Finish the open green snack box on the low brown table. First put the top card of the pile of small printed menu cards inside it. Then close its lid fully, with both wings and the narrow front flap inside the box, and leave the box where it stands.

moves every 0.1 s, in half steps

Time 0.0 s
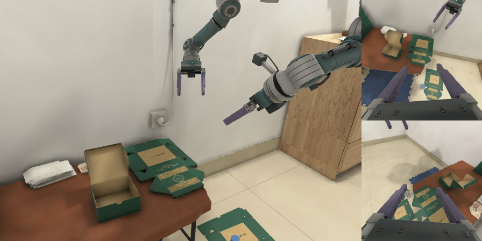C526 R512596503500557418400506505080e544518537 L540581427459570559569482570080e610523418

hold
R500504500 L500504500
R500512500e500512500 L500512500e500512500
R500526500e503528501 L500526500e500528500
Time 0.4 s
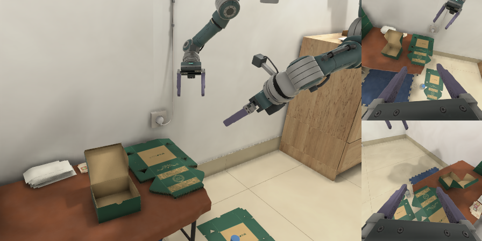C526 R512597503500557418400506505080e543519537 L540582427459570559569482570080e610523418

R500540500e504542502 L500540500e500542500
R500552500e491546497 L500550500e500546500
R500558500e478548493 L500558500e497548499
R500554500e487546494 L500554500e497546499
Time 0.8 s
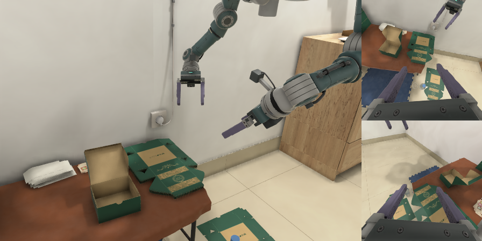C526 R512607503500557418400506505080e542527537 L540593427459570559569482570080e610532418

R500548500e494546499 L500550500e498546501
R500546500e500546500 L500544500e500546500
R498548501e497546499 L500546500e500546500
R498548501e497546499 L500546500e500546500
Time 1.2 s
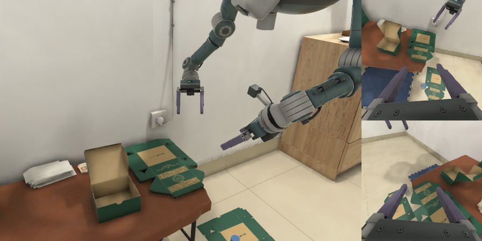C526 R512617503500557418400507505080e541536536 L540602427459570559569482570080e609541418

R500546500e500546500 L500546500e500546500
R500544500e507546503 L500544500e500546500
R500544500e506546501 L500544500e500546500
R500546500e500546500 L502546499e500546500
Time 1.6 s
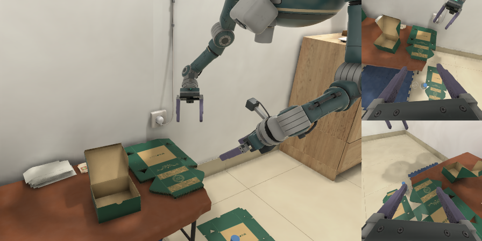C526 R512624503500557418400506505080e541545536 L540609427459570559569482570080e609550419

R500546500e499546498 L500546500e500546500
R500544500e503546501 L500544500e500546500
R500544500e506546501 L500542500e500546500
R500538500e516546506 L500538500e503546501
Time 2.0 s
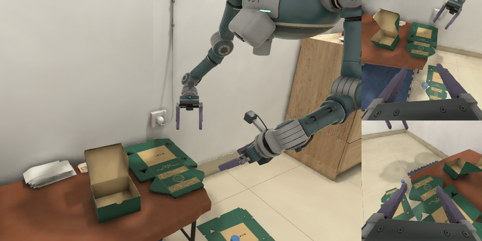C526 R512634503500557418400506505080e541554536 L540619427459570559569482570080e609558419

R500526500e520538508 L500526500e504538499
R501512502e516520506 L500512500
hold
L500502500
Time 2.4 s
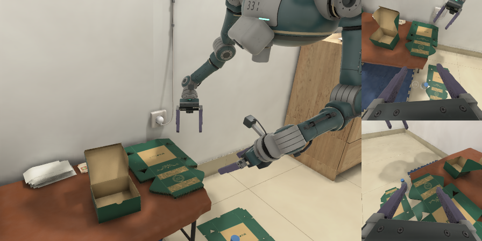C526 R512636503500557418400507505080e544559538 L540621427459570559569482570080e610563418

hold
hold
hold
R477486498508488512500 L476482497499496503492
R455470496515476526496 L451462494499492506481
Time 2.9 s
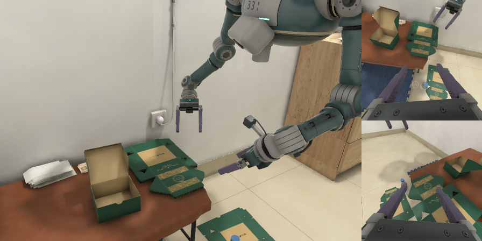C526 R511636503500558419400505503080e544559538 L539621427459570559569482570080e610563419

R429452494524464539500 L425442492498490508500
R419444494525458546493 L414432490498488508470
R413440492528456549500 L410428487498486508500
R412440494528456549500 L410428487498486508467
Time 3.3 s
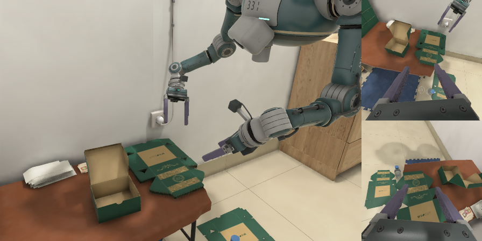C526 R497626502502571430405478476073e544556543 L524608425451568554564486575063e602564418

R410438495529456551500 L410428490498486508500
R410438495528454549495 L409426489499486510474
R409438493528454549500 L409428489499486510500
R409440493528456549500 L410428487499486510481
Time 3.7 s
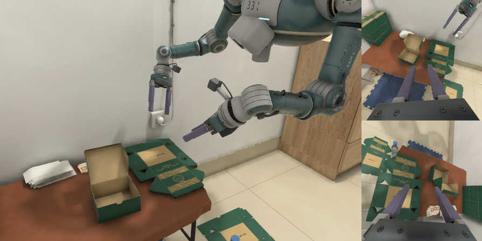C526 R479614501495583445429458444068e535552546 L506594422442565549558490581028e590562417

R407438494528456549500 L411428489497486509500
R407436494528456549495 L411426489497486509489
R407436494528456549500 L411428489497486509500
R409436493528456549497 L410428487499486510492
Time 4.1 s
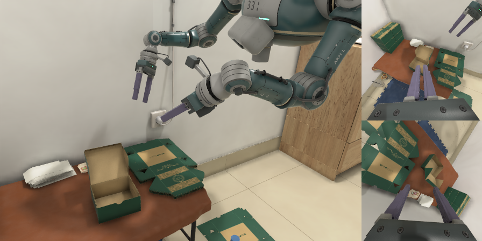C526 R461602499481589457465453419063e524547546 L489580420434563542551495586007e577557416

R409436493528456549500 L412428486499486510500
R406434492528456549500 L415428487498486508500
R405432494528456549500 L423436489498486508500
R405432491525458546500 L437448491498488508500
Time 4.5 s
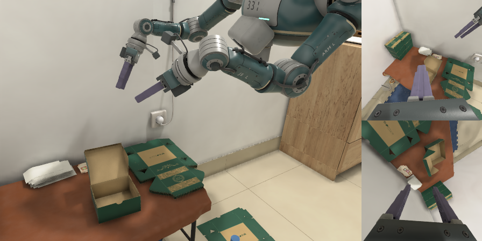C526 R443589498464587466505465406060e514542543 L472567418427559535543498590000e565549415

R405430491525462541500 L458466494
R404428489523466538497 L479480497499496503500
R401426489519470536500 L491492497
R400426487517472532500
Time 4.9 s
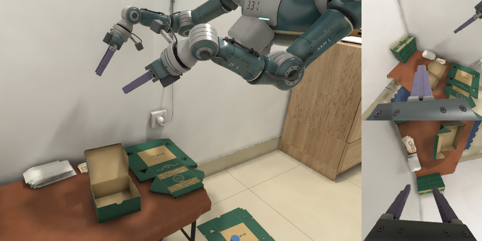C526 R425575496450580468534484407060e505536537 L466562417425557532539500592000e561545415

R413434488515476526500
R427444491513480523500
R452464493508488516500
R473480496504492509500
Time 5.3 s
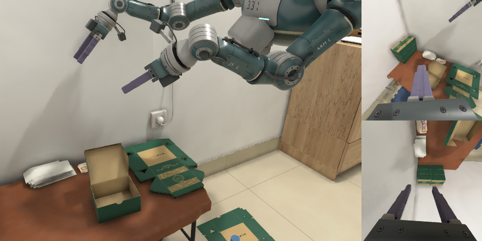C526 R410564494443575467548498412057e497529528 L466562417425557532539500592000e561545415

R489494498502498503500
hold
hold
hold
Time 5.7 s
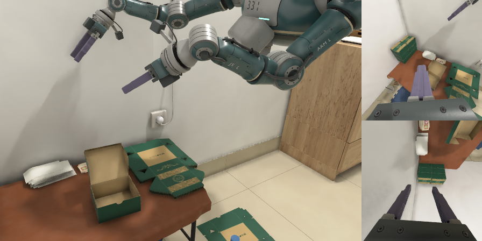C526 R409563494442574467549500413057e497528527 L466562417425557532539500592000e561545415

hold
R500502500 L500504500
R500508500e500510500 L500510500e501510497
R500518500e500518500 L501518502e501518497
R502526499e500528500 L501524502e501526497
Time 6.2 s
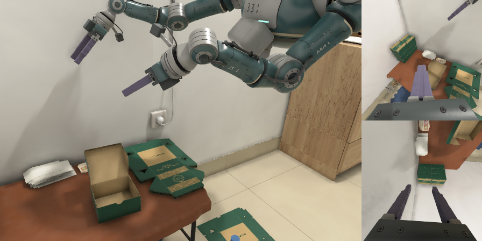C526 R409565494442574467549500413057e497529527 L466564417425557532539500592000e561547415

R502530499e501532502 L500530500e500532500
R500538500e500540500 L500538500e500540500
R500546500e500544500 L500544500e500544500
R500550500e500546500 L500550500e500546500
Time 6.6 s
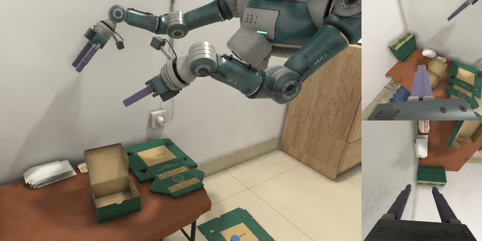C526 R409572494442574467549500413057e497537527 L466570417425557532539500592000e561554415

R500558500e502550499 L500558500e501548502
R500554500e502548499 L500556500e501548502
R500550500e500546500 L500548500e500546500
R500544500e501544502 L500542500e499544498
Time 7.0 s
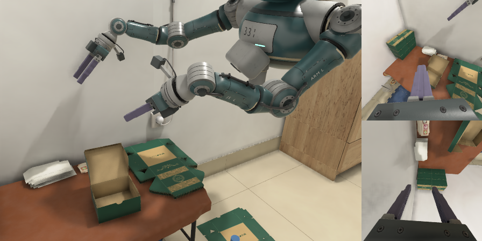C526 R409583494442574467549500413057e497546527 L466582417425557532539500592000e562563415

R500544500e500546500 L500542500e499544498
R500544500e500546500 L500544500e500544500
R500546500e500546500 L500548500e500546500
R500544500e500546500 L500546500e498546501
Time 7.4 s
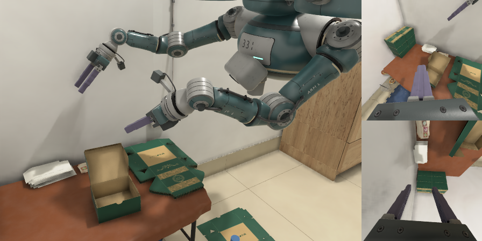C526 R409592494442574467549500413057e497555527 L466591417425557532539500592000e562572415

R500546500e500548500 L500546500e500546500
R500544500e500546500 L500544500e500546500
R500548500e500546500 L500546500e500546500
R500546500e500546500 L500546500e500546500
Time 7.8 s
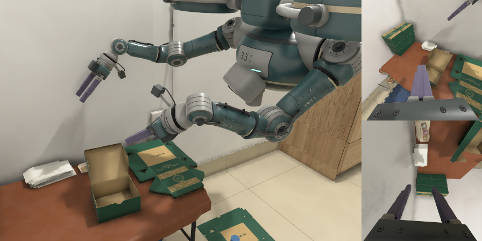C526 R409601494442574467549500413057e497564527 L466600417425557532539500592000e562581415

R500546500e500546500 L500546500e500546500
R500544500e500546500 L500544500e500544500
R500544500e501544502 L500544500e500544500
R500544500e501544502 L500544500e500544500
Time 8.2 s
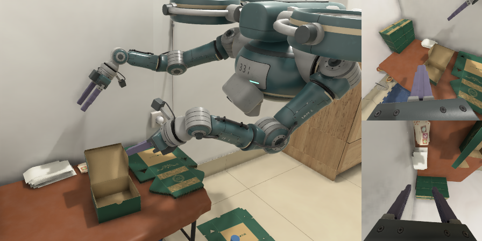C526 R409610494442574467549500413057e497572527 L466608417425557532539500592000e562589415

R500544500e501544502 L500544500e500544500
R500544500e500544500 L500544500e500544500
R500544500e500546500 L500544500e500544500
R500544500e500546500 L500544500e500546500
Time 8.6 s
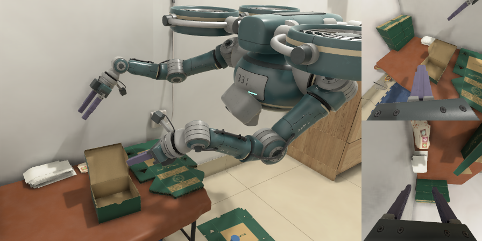C526 R409617494442574467549500413057e497581527 L466616417425557532539500592000e562598415

R500548500e500548500 L500548500e500546500
R500548500e500546500 L500546500e500546500
R500546500e500546500 L500546500e500544500
R500542500e500544500 L500542500e500544500
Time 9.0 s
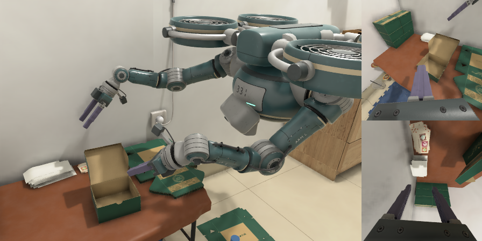C526 R409626494442574467549500413057e497590527 L466625417425557532539500592000e562607415

R500544500e500544500 L500546500e500544500
R500544500e500544500 L500544500e500544500
R500544500e500544500 L500544500e500544500
R500544500e500544500 L500542500e500544500
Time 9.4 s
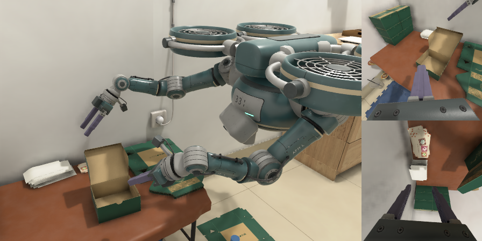C526 R409635494442574467549500413057e497598527 L466633417425557532539500592000e562615415

R500544500e500546500 L500544500e500544500
R500544500e500544500 L500544500e500544500
R500544500e500544500 L500544500e500544500
R500544500e500544500 L500546500e500544500
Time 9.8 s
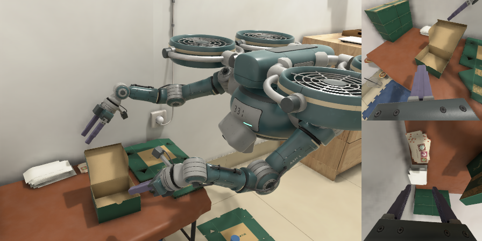C526 R409644494442574467549500413057e497607527 L466643417425557532539500592000e562624415

R500544500e501546502 L500546500e500544500
R500544500e501544502 L500544500e500544500
R500544500e500544500 L500542500e500544500
R500544500e500544500 L500542500e500544500
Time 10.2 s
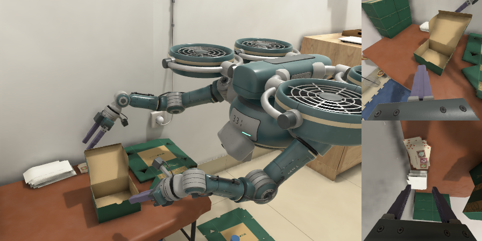C526 R409653494442574467549500413057e497615527 L466651417425557532539500592000e562633415

R500544500e500546500 L500544500e500544500
R500542500e500544500 L500542500e499544498
R500536500e498542501 L500536500e497542499
R500528500e498536501 L500528500e497536499
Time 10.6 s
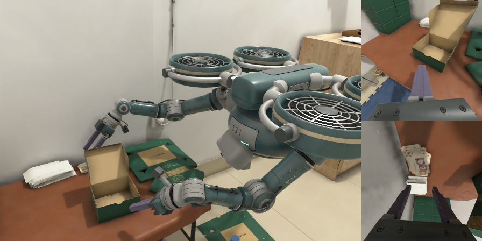C526 R409660494442574467549500413057e497624527 L466659417425557532539500592000e561641415

R500520500e498526501 L500520500e497526499
R498512501 L500514500e499514498
hold
hold
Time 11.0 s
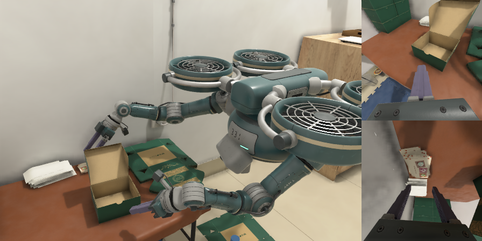C526 R409662494442574467549500413057e497627527 L466661417425557532539500592000e561645415

hold
R501514502
R501528504
R498542508
R498546508
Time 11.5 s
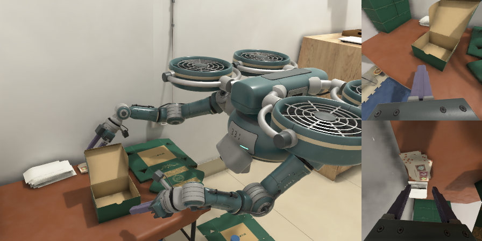C526 R409667495442574467549500413057e497629527 L466661417425557532539500592000e561645415

R497542507
R497534507
R499524506
R499514503
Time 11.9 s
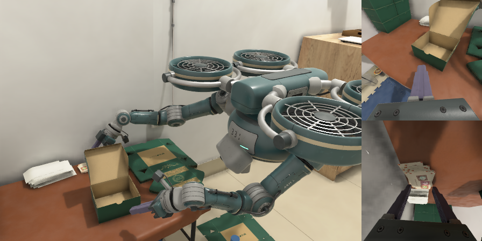C526 R408674496442574467549500413057e498630526 L466661417425557532539500592000e561645415

L500500500
R500502500
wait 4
R500502500
R499504498498500501500
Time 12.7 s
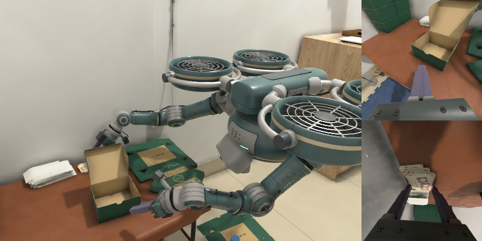C526 R408675496442574467549500413057e498630526 L466661417425557532539500592000e561645415

R499506498
R500508500
R500506500
R500504500
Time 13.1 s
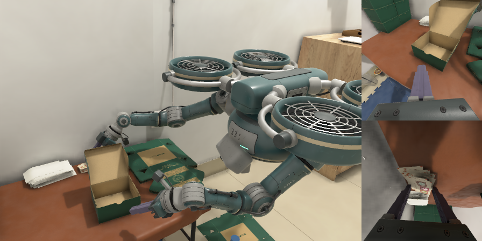C526 R408676496441574467549500413057e498631526 L466661417425557532539500592000e561645415

hold
hold
hold
hold
R500500500
R502500499
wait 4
R500500500500500500491
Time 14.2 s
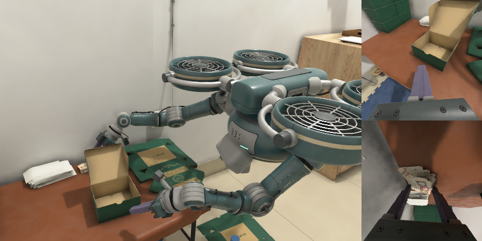C526 R408676496441574467549500413057e498631526 L466661417425557532539500592000e561645415

hold
hold
hold
hold
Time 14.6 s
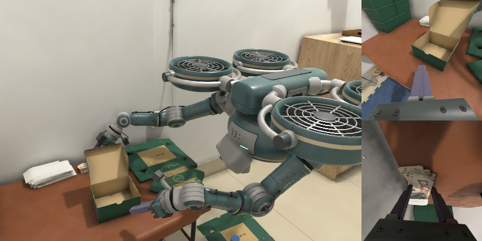C526 R408675496441574467549500413049e498631526 L466661417425557532539500592000e561645415

R503490501
R503472498
R502458496
R503454493
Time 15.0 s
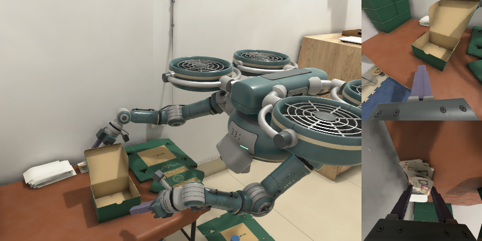C526 R409671495441574467549500413049e498630527 L467661417425557532539500592000e561645415

R502466496
R502482499
hold
hold
